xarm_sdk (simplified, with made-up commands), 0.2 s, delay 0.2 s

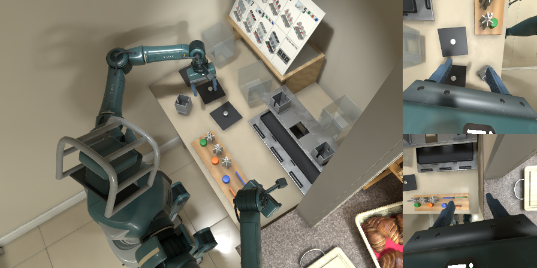R 409 -238 332, 42 6 -90, 17 -99 1, 72. L 485 310 186, -9 -25 -96, -97 25 3, 78. Base. Camera 183 -412 1392, 14 41 -90, 85 -51 -11
right.set_servo_cartesian([408.6, -238.1, 331.9, 179.2, -25.3, 10.2])
right.set_gripper_position(559)
left.set_servo_cartesian([484.8, 310.1, 185.7, 178.5, -15.1, -104.0])
left.set_gripper_position(606)
base.move(0.0, 0.0, 0.0)

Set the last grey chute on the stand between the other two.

right.set_servo_cartesian([408.9, -238.1, 332.1, 179.2, -25.4, 10.2])
left.set_servo_cartesian([458.5, 345.3, 173.9, 176.8, -20.3, -119.8])
base.move(-0.1, 0.0, 0.0)
